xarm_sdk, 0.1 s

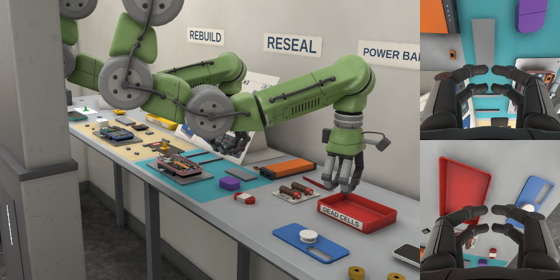R 439 -391 87, 0 0 -100, -95 -31 0, 4, tips 18 -10 131, 18 10 131, -18 10 131, -18 -10 130. L 453 31 58, 0 0 -100, -100 5 0, 4, tips 18 10 131, 18 -11 131, -18 -10 131, -18 10 131. Base. Camera -359 -987 485, 57 78 -28, 81 -59 0
right.set_servo_cartesian([438.9, -390.7, 87.4, -179.9, 0.2, -71.7])
right.set_gripper_position(30)
right.move_thumb(18.3, -10.4, 130.7)
right.move_index(18.4, 10.1, 130.7)
right.move_middle(-18.4, 9.9, 130.6)
right.move_ring(-18.4, -9.8, 130.3)
left.set_servo_cartesian([452.7, 31.4, 58.3, -180.0, 0.3, -93.0])
left.set_gripper_position(29)
left.move_thumb(18.3, 9.6, 131.0)
left.move_index(18.4, -10.7, 131.0)
left.move_middle(-18.4, -10.1, 130.7)
left.move_ring(-18.4, 9.7, 130.8)
base.move(0.0, 0.0, 0.0)

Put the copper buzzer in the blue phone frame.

right.set_servo_cartesian([438.9, -389.9, 87.9, -179.9, 0.1, -71.7])
right.set_gripper_position(31)
right.move_thumb(18.3, -10.7, 131.1)
right.move_index(18.4, 10.4, 131.0)
right.move_middle(-18.4, 9.6, 130.4)
right.move_ring(-18.4, -9.9, 130.2)
left.set_servo_cartesian([452.6, 32.2, 58.3, -179.9, 0.1, -93.0])
left.set_gripper_position(28)
left.move_thumb(18.3, 9.5, 131.1)
left.move_index(18.4, -10.6, 131.5)
left.move_middle(-18.4, -9.4, 130.3)
left.move_ring(-18.4, 9.8, 130.5)
base.move(0.7, -11.4, 0.0)
